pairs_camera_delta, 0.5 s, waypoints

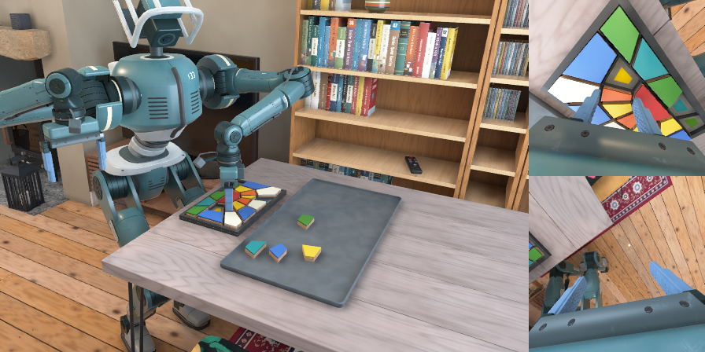R -447 -14 1061, -2 92 39, -74 25 -63, 110. L -105 75 1301, -2 92 39, -10 -39 91, 57. Base. Camera 621, 2 -92 -39

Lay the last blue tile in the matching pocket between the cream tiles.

R: position x=+0 y=+0 z=+0 | L: position x=+3 y=-64 z=-29 | base forward=+0 left=+0 turn_left=+0.0
